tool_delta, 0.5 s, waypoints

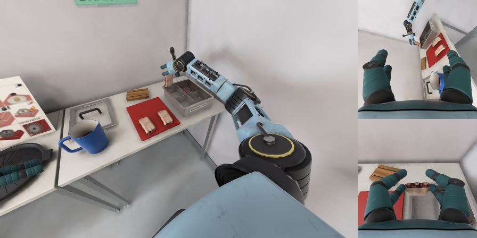R -66 322 732, -45 50 74, 86 0 51, 35, tips 19 -27 130, 19 24 130, -19 34 131, -19 -34 131. L -319 194 123, 56 22 80, 12 93 -34, 112, tips 19 66 131, 19 -66 131, -19 -66 131, -19 66 131. Base. Camera 535, 0 72 69, 100 0 0

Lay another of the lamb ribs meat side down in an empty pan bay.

R503538507499504500499t500500500i500500500m500490499r500509499 L500500500r500500499 B500500500
